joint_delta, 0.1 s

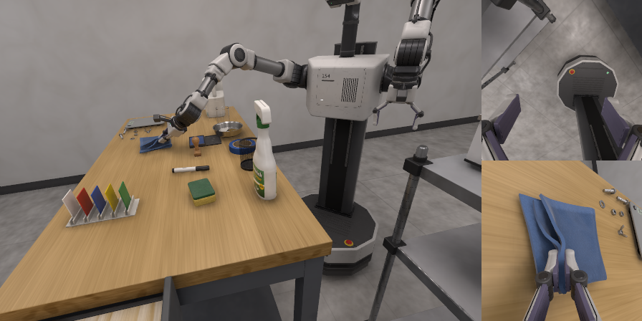R joints 117 22 67 -85 -52 -111, 681 -617 956, 15 -80 -59, -56 -56 61, 5. L joints 163 0 124 0 -38 0, 432 248 1047, 0 0 -100, 0 -100 0, 96. Torso joints 629. Camera 1322 264 1339, -73 -52 -45, -55 83 -7

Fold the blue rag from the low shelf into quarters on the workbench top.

R501496496506497493495
